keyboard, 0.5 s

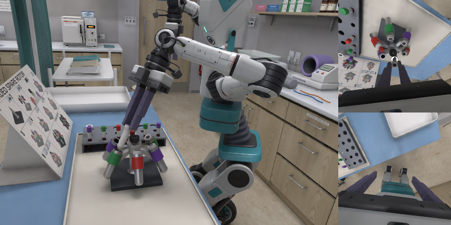R 24 205 1198, 0 100 0, 26 0 97, 128. L -93 302 654, -35 87 -35, 71 0 -71, 23. Base. Camera 486, 2 37 93, 100 -6 0

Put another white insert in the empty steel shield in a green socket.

L> a6 f13 s6 x22
